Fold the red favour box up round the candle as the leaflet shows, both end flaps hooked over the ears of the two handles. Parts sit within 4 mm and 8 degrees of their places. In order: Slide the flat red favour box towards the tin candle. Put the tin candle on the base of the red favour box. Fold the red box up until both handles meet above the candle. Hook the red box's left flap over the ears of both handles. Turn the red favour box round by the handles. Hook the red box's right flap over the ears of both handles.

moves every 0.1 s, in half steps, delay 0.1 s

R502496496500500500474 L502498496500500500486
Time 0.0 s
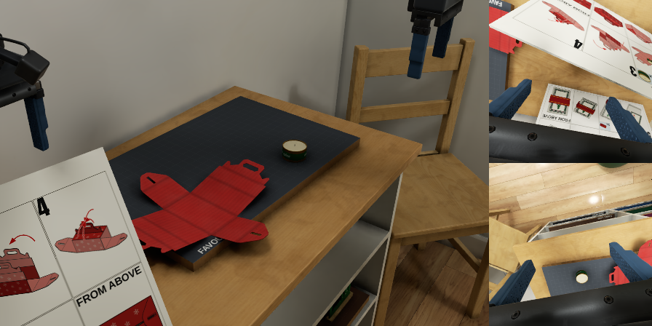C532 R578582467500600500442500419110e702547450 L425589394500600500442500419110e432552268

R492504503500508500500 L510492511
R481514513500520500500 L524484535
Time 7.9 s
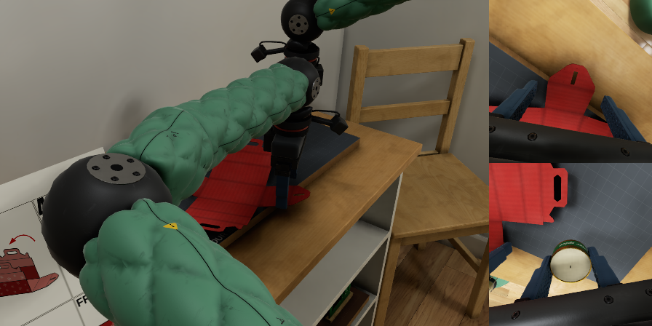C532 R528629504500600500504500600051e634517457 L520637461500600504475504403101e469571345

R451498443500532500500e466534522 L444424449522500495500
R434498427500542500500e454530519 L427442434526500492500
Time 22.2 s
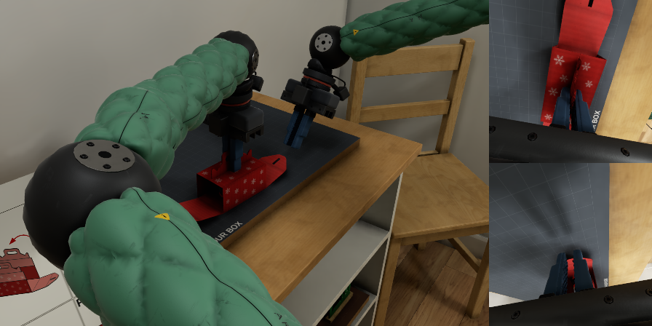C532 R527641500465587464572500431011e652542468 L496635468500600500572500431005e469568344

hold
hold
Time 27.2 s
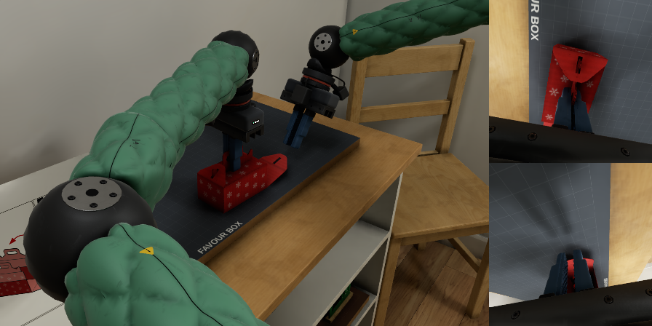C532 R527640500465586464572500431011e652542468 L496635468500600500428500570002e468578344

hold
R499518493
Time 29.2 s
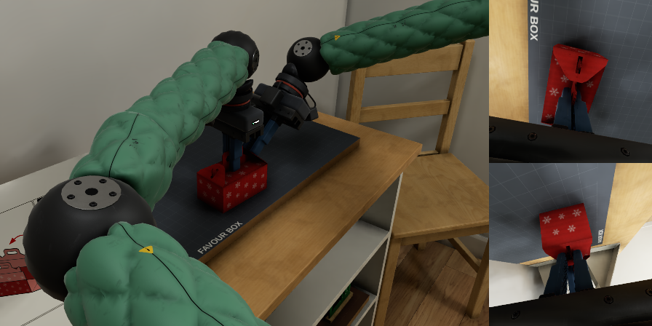C532 R504631476447565446572500430011e648550472 L496635468500600500428500570002e468577344

R497504492
hold
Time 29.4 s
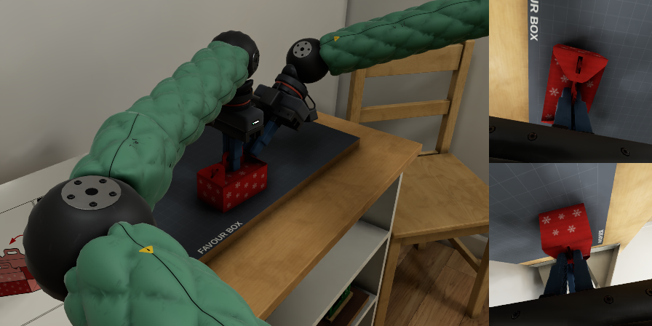C532 R504631476447565446572500430011e648550472 L496635468500600500428500570002e468577344

R500498496
R506486501
R517472512503500497500
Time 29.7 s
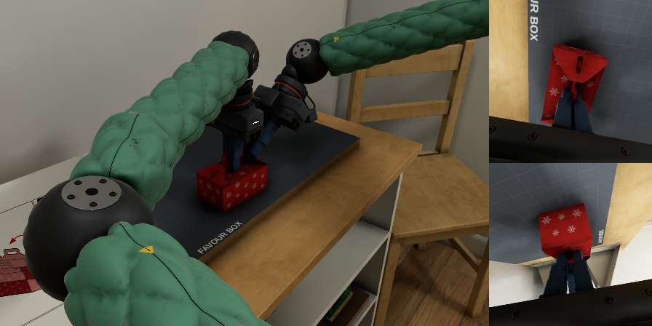C532 R504631476447565446572500430011e648550472 L496635468500600500428500570002e468577344

R543462541507500494500
R564462562508500493500e527496494
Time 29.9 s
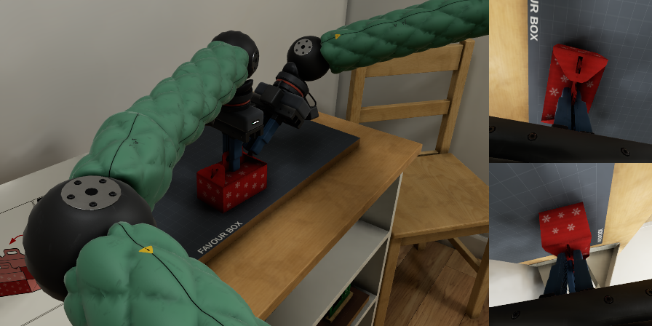C532 R506628478448566447572500430011e651548471 L496635468500600500428500570002e468577344

R549476546505500494500e515508500
R520490518e494508504
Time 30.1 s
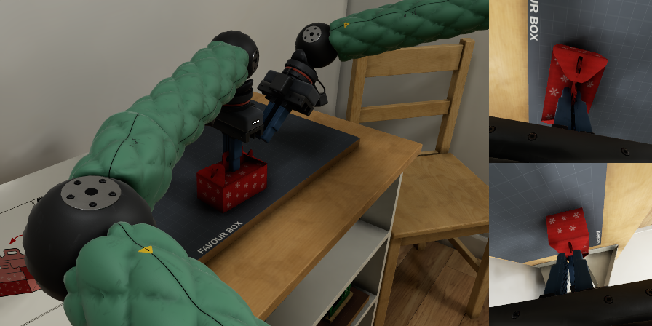C532 R514624486450569448572500430011e655549470 L496635468500600500428500570002e468577344

Re480504504
hold
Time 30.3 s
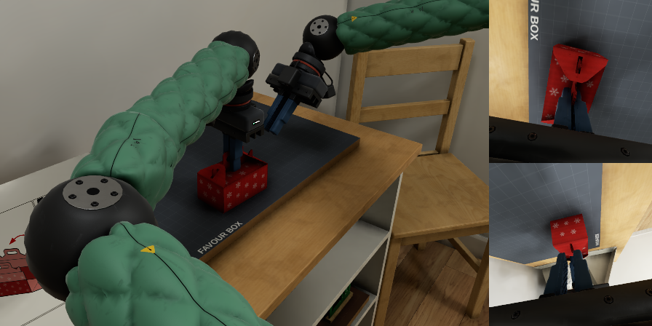C532 R514625486450570449572500430011e655548470 L496635468500600500428500570002e468577344

L500498496501500498510
L502498496501500498508
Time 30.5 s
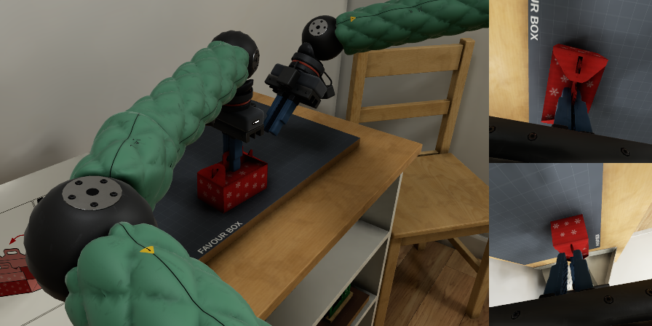C532 R514625486450570449572500430011e655548470 L496635468500600500428500570002e468578344

hold
hold
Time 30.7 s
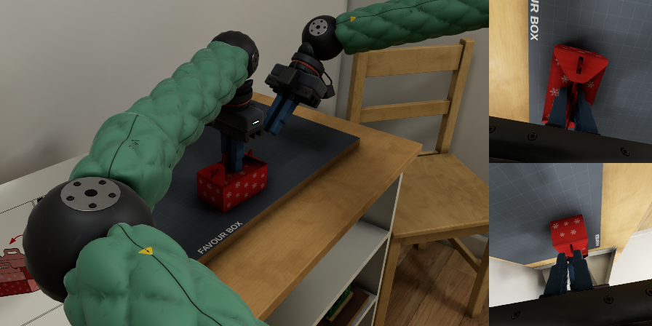C532 R514625486450570449572500430011e655548470 L496635468501600500428500570012e467578344

R503494497502500501529 L501496498500498500505
R509484504503500499500 L501488498
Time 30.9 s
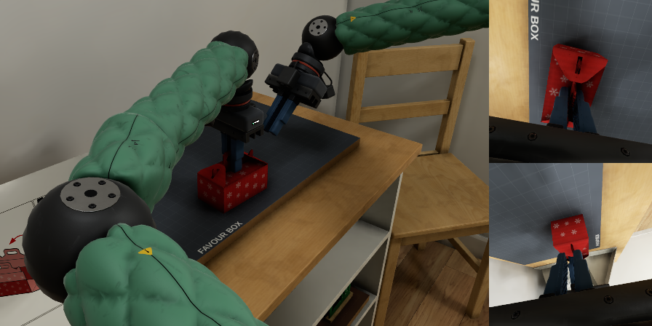C532 R514625486450570449572500430011e655548470 L496635468501600500428500570009e467578344

R518474514504500495500 L502476496500500500526
R525462522507500494500 L500448496
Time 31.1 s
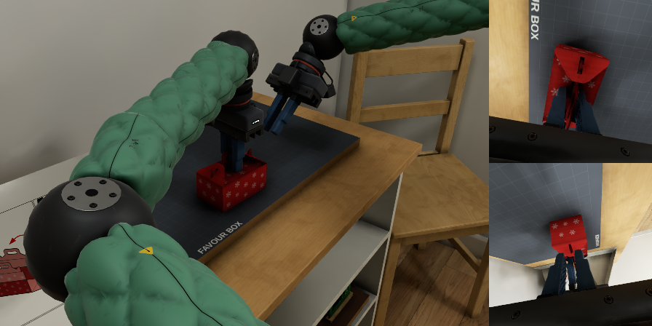C532 R515623487451571449572500430036e656547469 L496634468501600500428501569024e468577344

R530454526508500493500 L500424496
R533450530510500492500 L499404497e523460512
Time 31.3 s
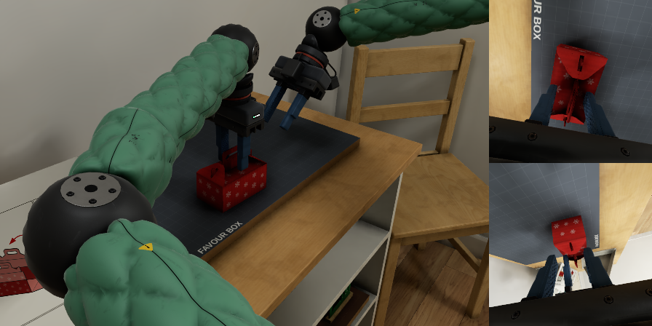C532 R518619490452573451572500430040e658545468 L496628468501600500428501569040e468573344

R532452527509500491500 L502402496e526460516
R525462522508500493500 L499414497e526466516
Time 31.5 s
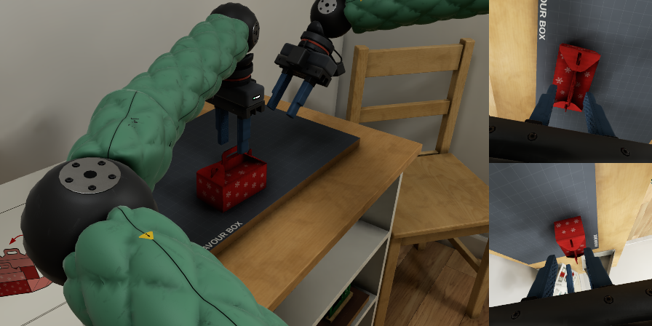C532 R521615493454576454572501430040e660542467 L496618468501600500428500569040e469568344

R519472517 L499438497
R509486509503500497500 L499466497
